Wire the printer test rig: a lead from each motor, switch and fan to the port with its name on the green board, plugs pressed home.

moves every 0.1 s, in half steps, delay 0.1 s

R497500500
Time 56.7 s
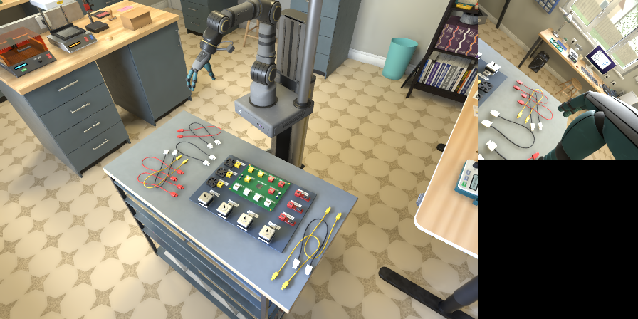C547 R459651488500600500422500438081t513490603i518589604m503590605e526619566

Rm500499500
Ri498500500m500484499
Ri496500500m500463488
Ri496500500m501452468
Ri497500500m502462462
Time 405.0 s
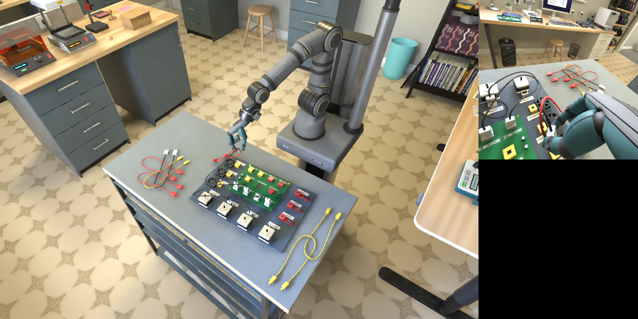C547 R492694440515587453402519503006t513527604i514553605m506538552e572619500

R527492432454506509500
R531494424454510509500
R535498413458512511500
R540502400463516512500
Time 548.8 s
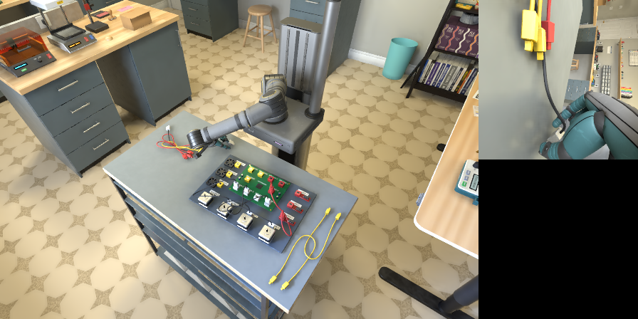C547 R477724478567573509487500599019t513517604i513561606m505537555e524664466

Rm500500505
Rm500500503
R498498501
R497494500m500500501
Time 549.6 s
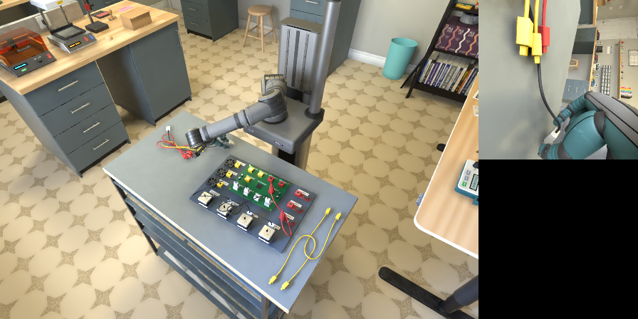C547 R476721478567573509487500599019t513517604i513562606m505536562e522663466

R442438495498492501500
R446450497498484504500
R458470503495472507500
R467486506493464508500e517492499
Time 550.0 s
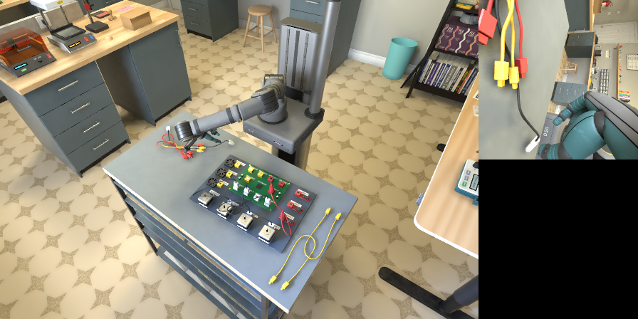C547 R466711477566574511483501599019t513517604i513562606m505536562e516661468

R475498510491458508500
R476504509489456509500
R478506510489456509500
R478504510488456510500
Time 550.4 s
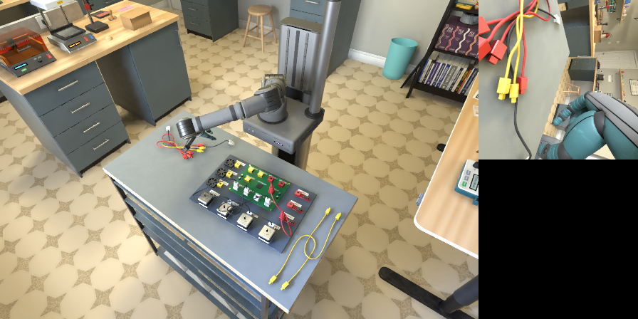C547 R461710479559578522461504592019t513517604i513562606m505536562e520659468

R478504510488456507500
R478504510488456507500
R476504512487454506500
R476504512487454506500
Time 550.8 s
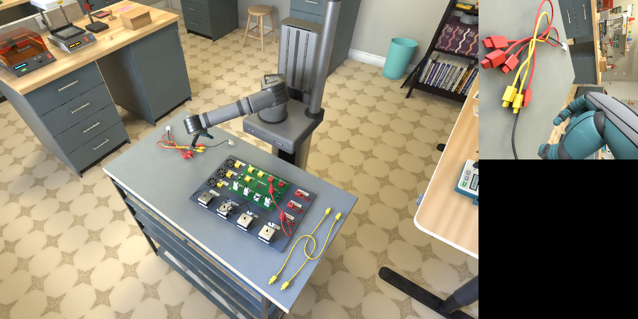C547 R457711481548582530437508577019t513517604i513562606m505536562e526654470

R476504512485456504500
R476506512485456504500
R476506512486456501500
R476504512486456501500
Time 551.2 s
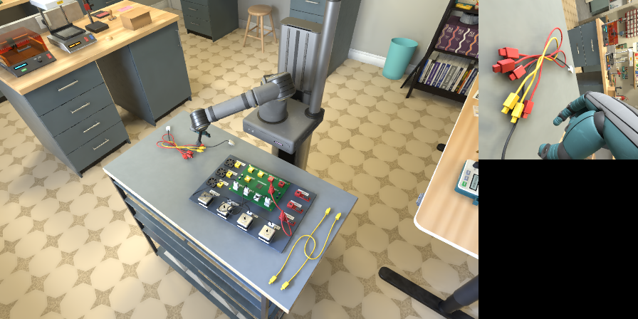C547 R452712483537586534418513556019t513517604i513562606m505536562e531648473

R474504513486456499500
R474504513486456499500
R474506513486456499500e498462535
R474506513486456499500
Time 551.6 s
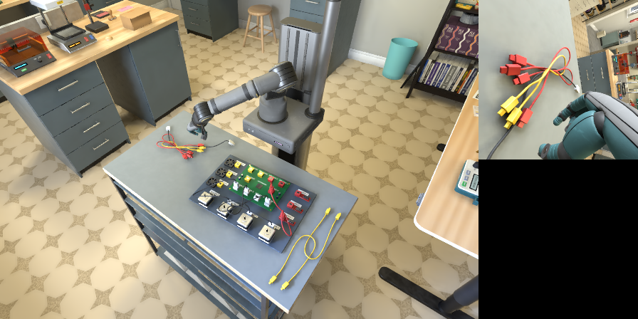C547 R447713486527590536405517527019t513517604i513562606m505536562e532639480

R474506513486456496500
R474506513485456494500
R476508515487456493500
R474510513487458493500
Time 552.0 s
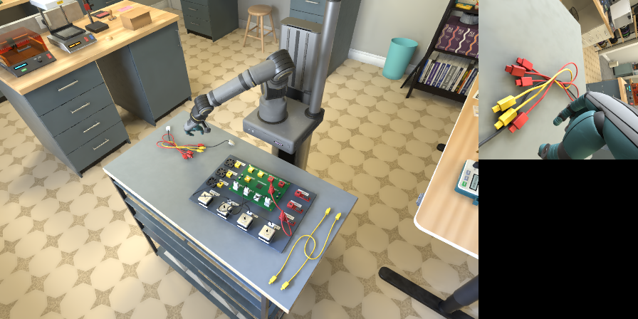C547 R443714487520592534402521503019t513517604i513562606m505536562e529634486

R479510512489464493500
R481506508492472493500
R489502506495482497500
R494500502
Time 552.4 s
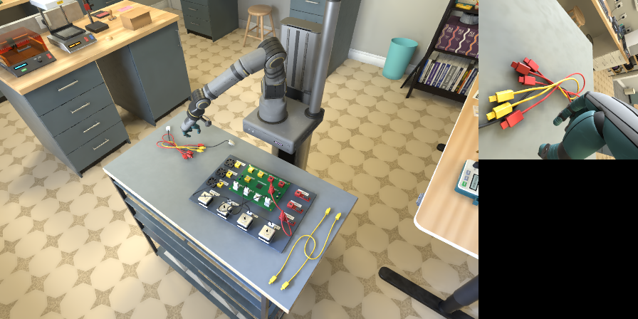C547 R439716490517593532406525477019t513517604i513562606m505536562e522628496

hold
hold
R499498498494498499500t500504500i499495500
R499496496487494497500t500505500i499494500
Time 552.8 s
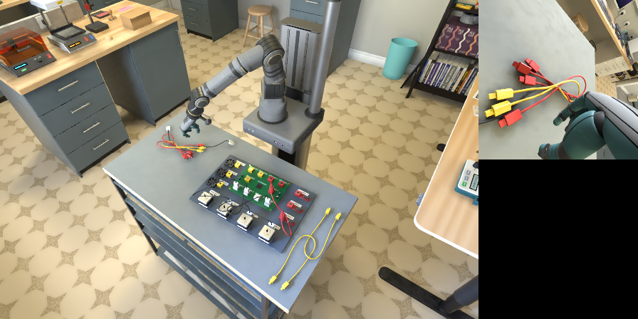C547 R438716490516593532406525475019t513517604i513562606m505536562e522627497

R499494493476488496500
R501492492469482494500t500500501i500497499
R500492490462480492500t500505499i501493498m500500499
R498492488461478490500t500502500i500499500m499500500
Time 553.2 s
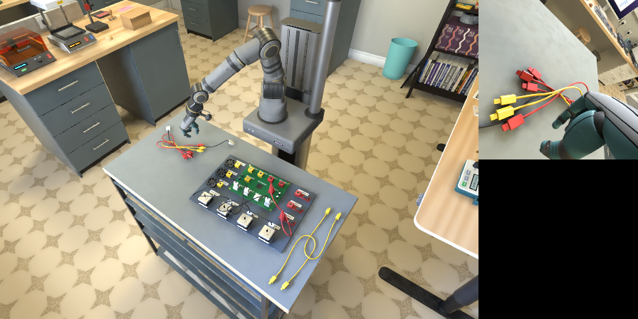C547 R439715488516597520410523464013t513521605i512556605m505536562e519624504

R499494486461478487500
R499496486463476486500i500503501m500500501
R497498484463474486500
R497498484465472485500
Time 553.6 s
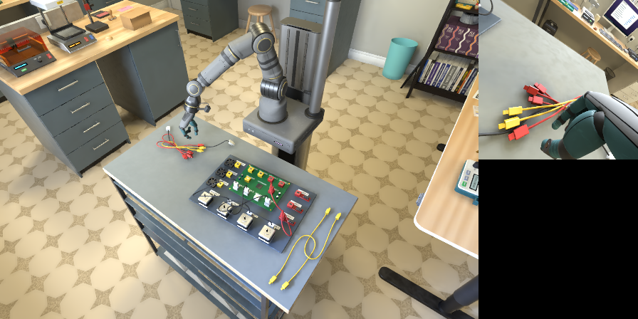C547 R439715485523597500417519447010t513523604i513555606m505536562e514623512

R496498483466470487500
R498500481469468484500
R498500481472466484500
R499500480473466483500
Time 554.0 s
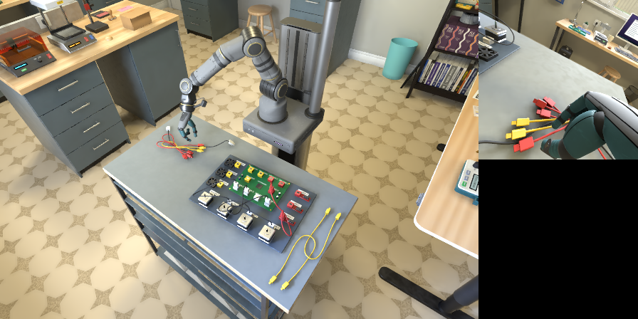C547 R439714481533593486430514430010t513523604i513556606m505536563e507625512

R498500478476464483500
R500502477477462485500
R498502476481460487500
R498500476484458490500
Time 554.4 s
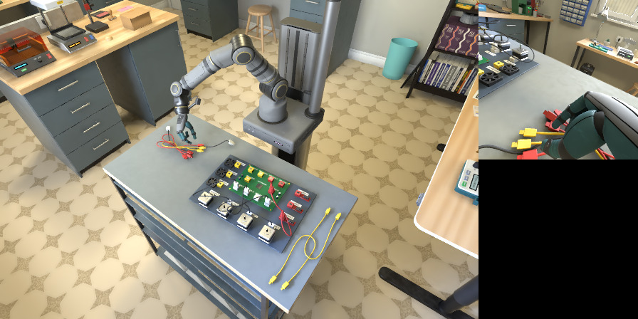C547 R439714477545587482449508414010t513523604i513556606m505536563e497631509

R500500474487458490500
R501502473488458492500
R504510476489464493500e463542483
R506520479491470495500e471538483
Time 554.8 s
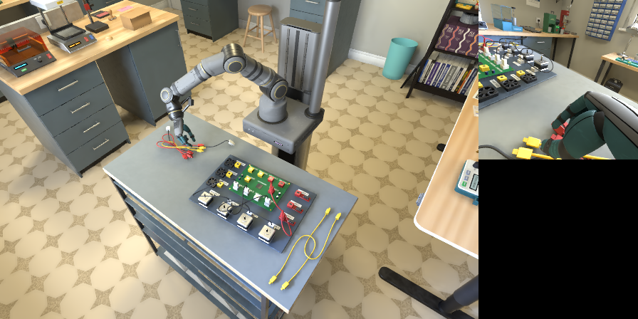C547 R439714473554583488474503404010t513523604i513556606m505536563e488639507

R508528488495482497500
R508528494
R506520498500498500500
hold
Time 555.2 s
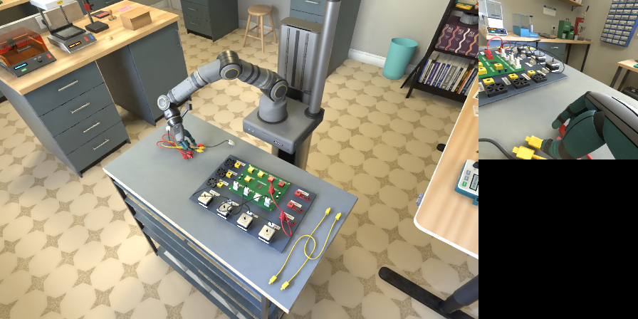C547 R441719471557582491484500401010t513523604i513556606m505536563e484644505

hold
hold
R500502500
R500504500
R500510500
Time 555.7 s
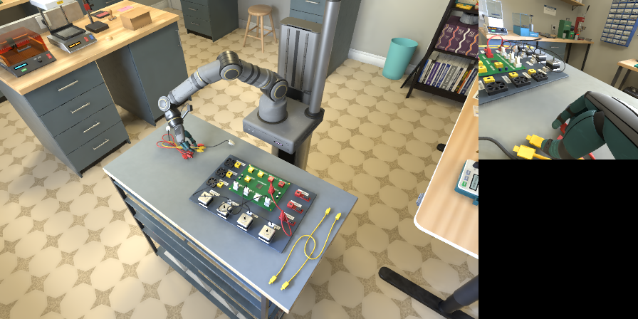C547 R441720471557582492485501401010t513523604i513556606m505536563e484644505

R500514500
R501518502498498501500
R500516503
R501512504
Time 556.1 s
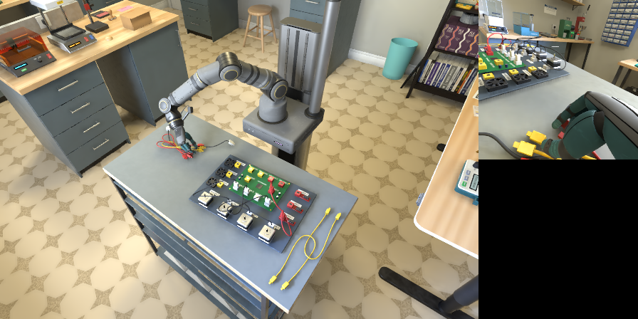C547 R441722471556582491485500401010t513523604i513556606m505536563e483645504

R499508506
R502504509
R505502509
R509502508
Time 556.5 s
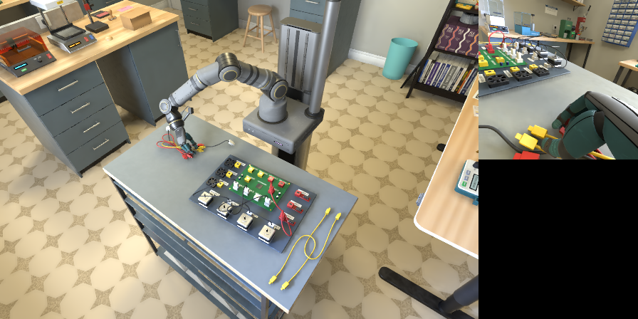C547 R441724472556582491485500401009t513525604i513556606m505536563e483646505

R511502504t499498501
R513502500t499497501
R513504497
R513504497t499497500
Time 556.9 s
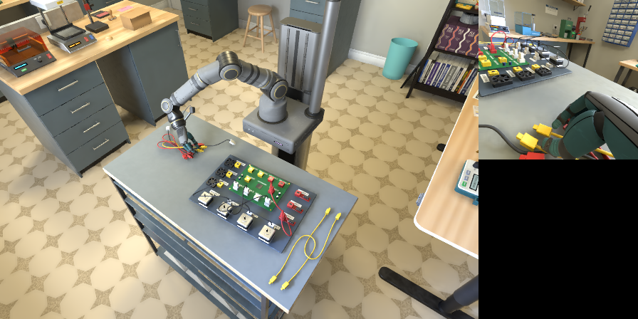C547 R443724473556582491485500401009t513525605i513556606m505536563e483645505

R510504497t499497500
Rt499496500
hold
hold
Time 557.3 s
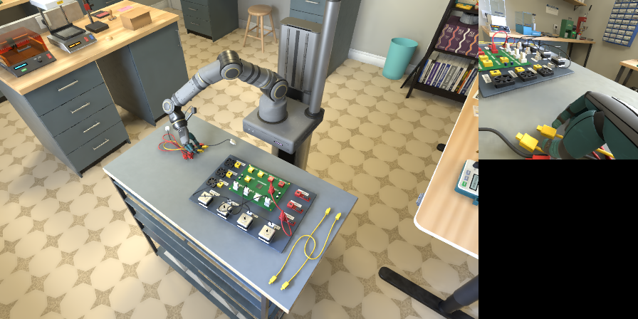C547 R445724472556582492485500401010t513523604i513556606m505536563e484644505

hold
hold
Ri500499500
Rt500503501i500494500
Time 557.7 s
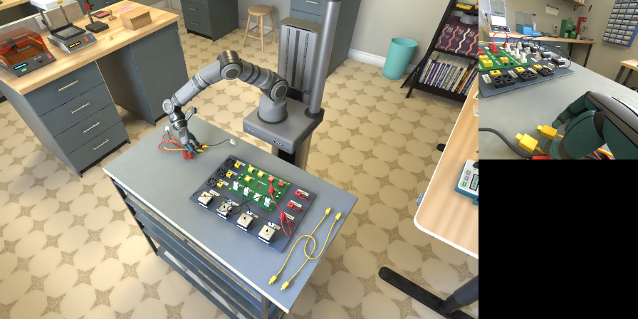C547 R445724472556582492485500401010t513523604i513556606m505536563e484644505

Rt500504501
Rt500504500i500494500
Rt500506500i501494500
Rt500506500i501494500
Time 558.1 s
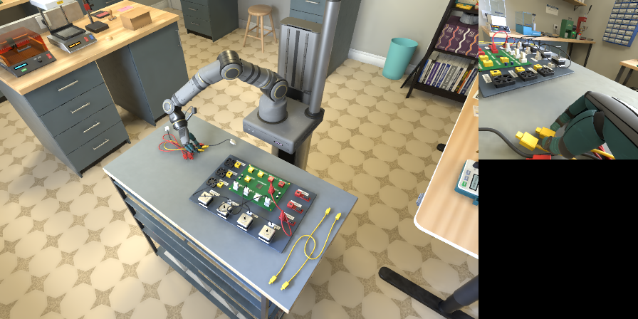C547 R445724472556582492485500401004t513527605i513550606m505536563e484644505

Rt499501499i500497499
Rt500508497i502490497m500500499
Rt500514495i502484494m500500497
Rt501518495i503482494
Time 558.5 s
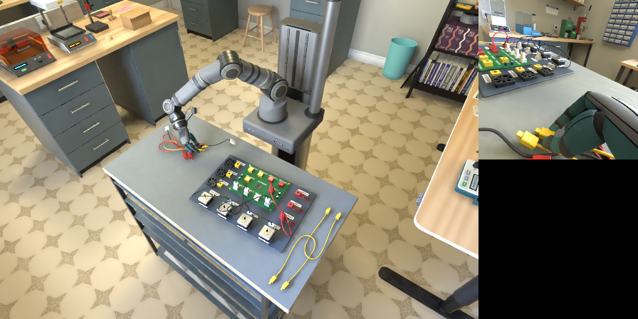C547 R445724472556582492485500401001t513528605i513547606m505536562e484644505

Rm500500497
Rm500500497
Rt501517494i503483493
R500496500499502498500t501518494i503482493m500500497
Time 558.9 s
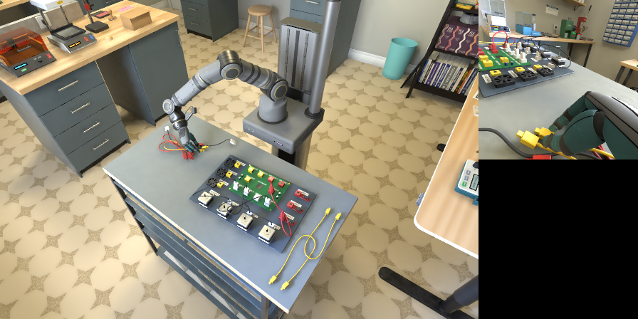C547 R445724472556582491485500401001t513528605i514547606m505536558e484644505

R500490500
R497476500
R492460499m500500497
R486454499502500499500
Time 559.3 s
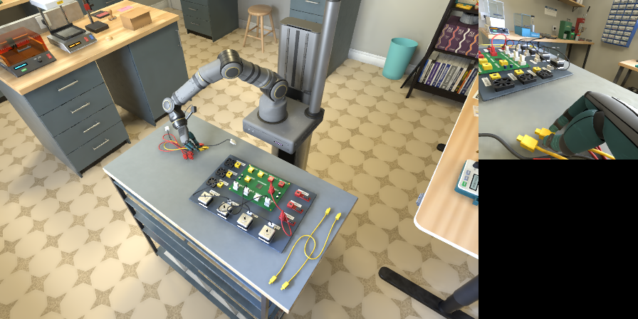C547 R444721472557582491485499401001t513529605i513547606m505536556e485642505

R483454498
R487468497
Rm500501499
hold
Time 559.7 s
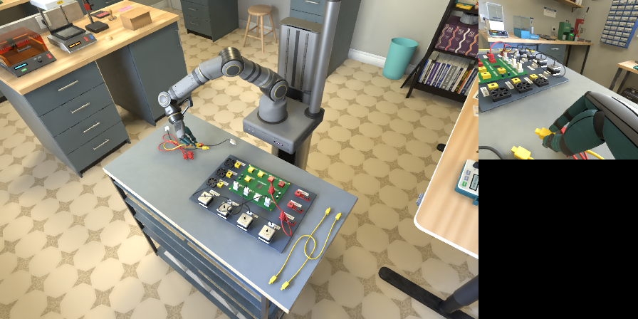C547 R442714472557582491484500401001t513529605i513547606m505536554e486642506

hold
R499498498
R495496494500506500500
R490494485500514500500
R483490470500526500500
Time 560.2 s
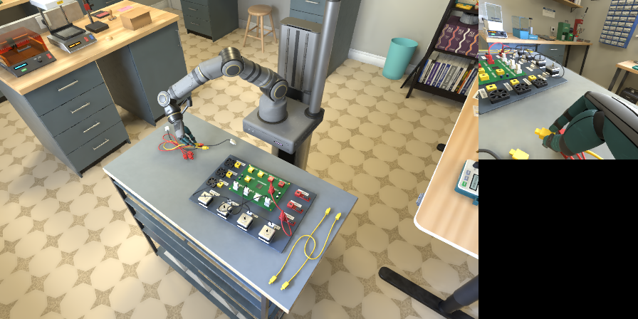C547 R441714471557582490483500402001t513529605i513547606m505537553e486641506

R477486459498536501500
R474482452498542501500
R472484450498544501500
R470484450500546500500
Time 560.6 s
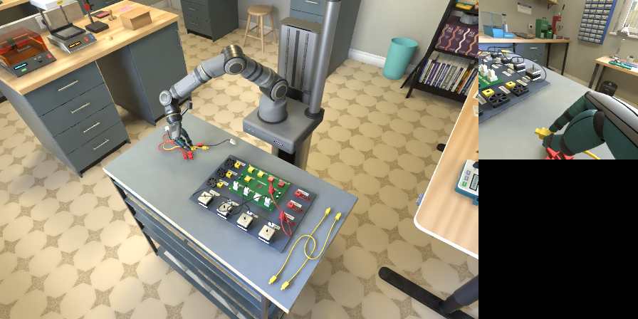C547 R437711463553582478462500407001t513529605i513547606m505537553e488639506

R465486451500546500500
R459490456500546500500e521492485
R456494461501546502500
R453498464500546503500
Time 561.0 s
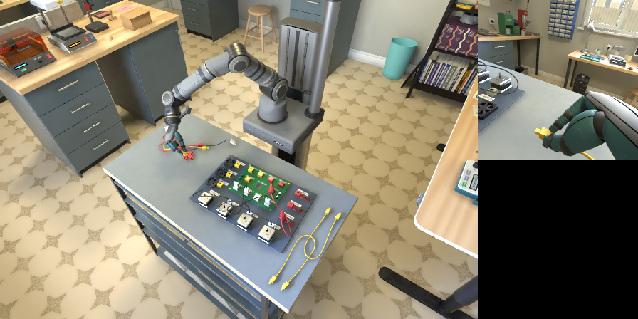C547 R431709455546582464438500421001t513529605i513547606m505537553e492637504

R449498466500546503500
R449500466498544501500
R446500469500546500500
R445500473500546500500
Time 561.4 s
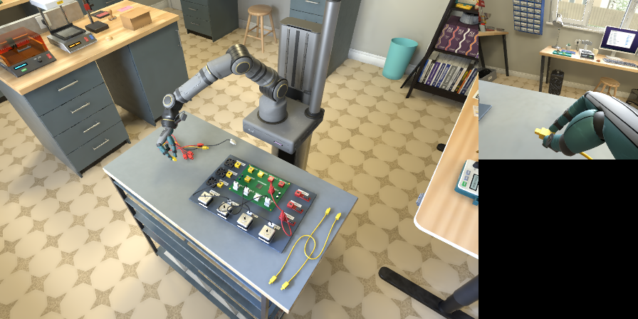C547 R420709447532582452417500444001t513529605i513547606m505537553e494637501

R442500480500546500500
R439500485500544503500
R437498489500546503500
R436500490501546502500
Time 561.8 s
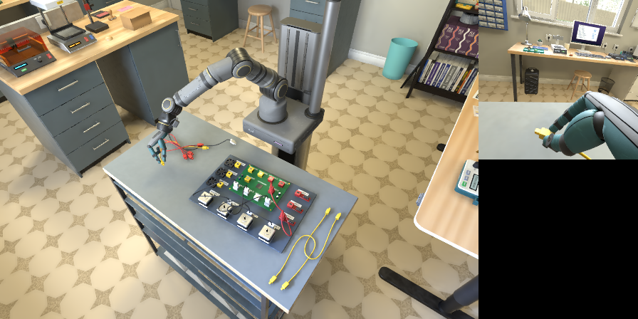C547 R411709444520582446406500466001t513529605i513547606m505537553e494639498

R437502492500546500500
R437508495500546500500
R437514502500546500500
R437520508501546502500
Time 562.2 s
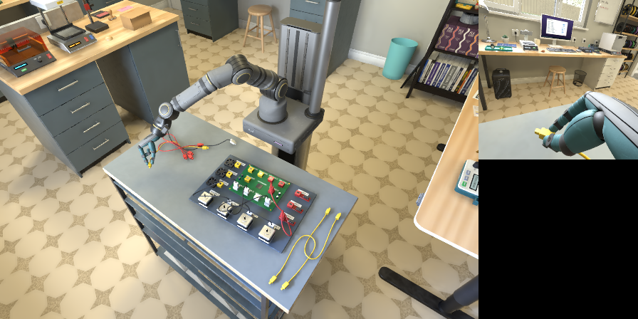C547 R399710443504582442400500493001t513529605i513547606m505537553e493643494

R436526513501544502500
R436530516501544502500
R440532515501542502500
R450532512501536502500
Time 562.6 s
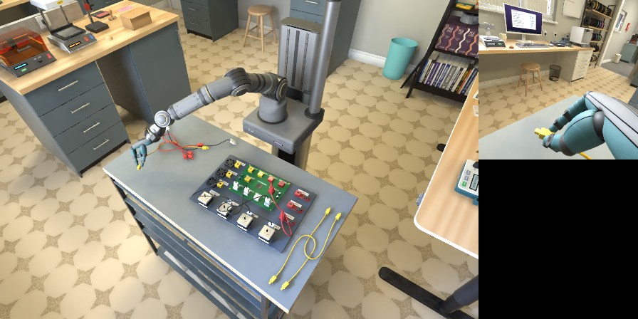C547 R387715445489582444402500521001t513529605i513547606m505537553e492651487

R464534509500526503500
R475534507498518501500
R484532508500512500500
R489526506500508500500
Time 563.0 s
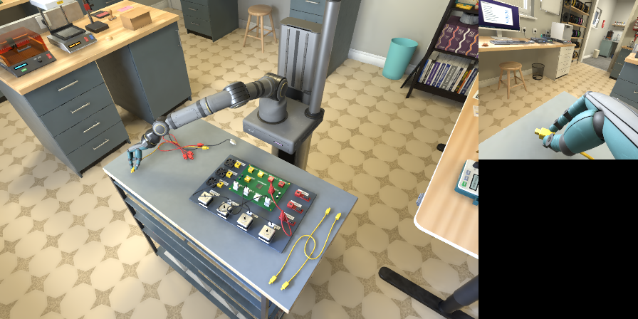C547 R381721447479582446407500536001t513529605i513547606m505537553e490662481

R494520505501506502500
hold
hold
hold
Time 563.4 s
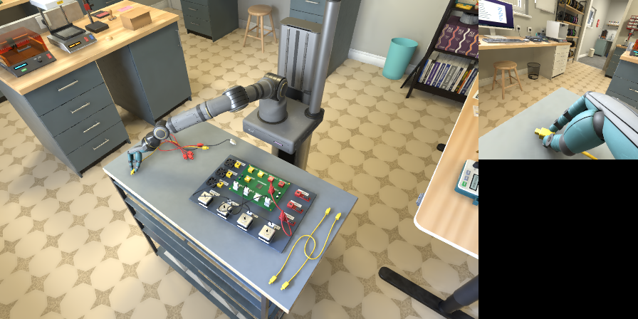C547 R379724448477582447408499539001t513529605i513547606m505537553e489666480

Rt501513496i502486495
Rt501505499i501495499
Rt500499500i500501500
Rt500499500i500501500
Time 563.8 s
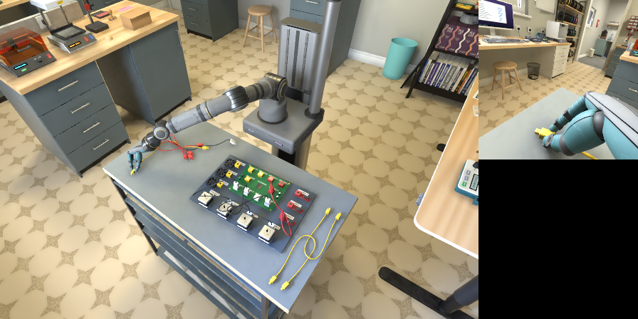C547 R379724448477582447408499539002t513528605i513548607m505537553e489666480

Rt500498500i500502500
Rt500498500i500503500
Rt500496499i499509499m500500501
Rt500491499i499516498m500499505
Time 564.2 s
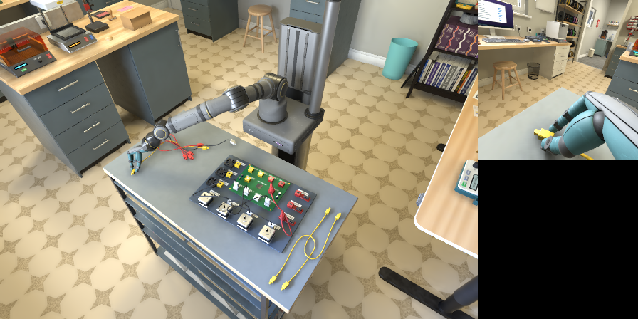C547 R379724448477582447408499539005t513524606i514547607m505537553e489666480

Rt500489499i499518498m500498506
Rt500494499i500510499m500500504
Ri500502500m500500505
Rt500501500
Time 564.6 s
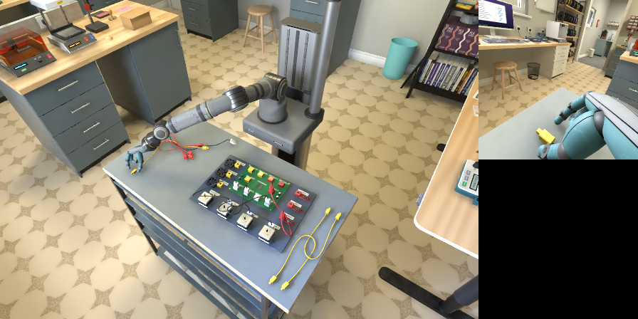C547 R379724448477582447408499539022t513516604i513564605m505536558e489666480

hold
R501496502m500500502
R501490504
R503480510
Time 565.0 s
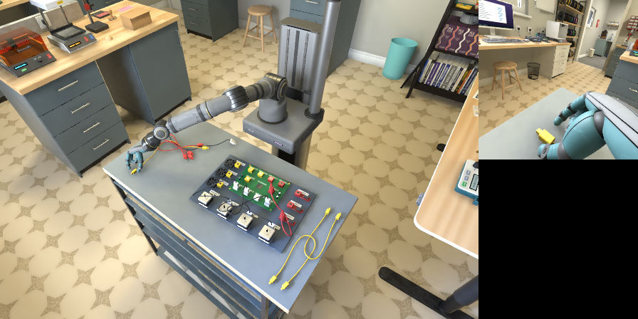C547 R380723448477582447408499539020t513517605i513562605m505536562e489665480

R508466519
R514448533e518454506
R518430542499498498500e524440514
R525432549499492496500
